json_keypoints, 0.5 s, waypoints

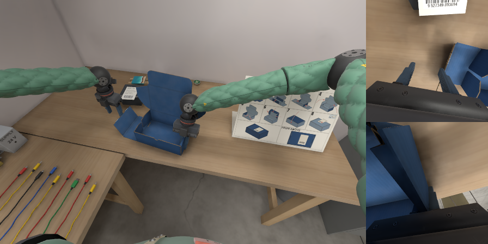R 552 17 25, -37 12 -92, -31 -95 0, 9. L 710 376 76, 0 0 -100, -31 -95 0, 59. Base. Head 2 48. Camera 139 7 658, 66 2 -75, 3 -100 0
{"right": {"points": [595.6, 3.3, 135.6, 556.1, 31.2, 24.9, 547.0, 3.6, 25.0]}, "left": {"points": [709.5, 375.8, 196.2, 697.4, 338.0, 76.2, 722.3, 413.2, 76.2]}, "base": [0.0, 0.0, 0.000], "head": [0.034, 0.837]}

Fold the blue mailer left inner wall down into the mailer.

{"right": {"points": [598.2, 1.2, 121.2, 550.0, 26.8, 13.9, 543.9, 7.8, 13.9]}, "left": {"points": [692.5, 323.2, 196.3, 680.1, 285.3, 76.3, 705.3, 361.3, 76.3]}, "base": [0.0, 0.1, 0.001], "head": [0.036, 0.836]}
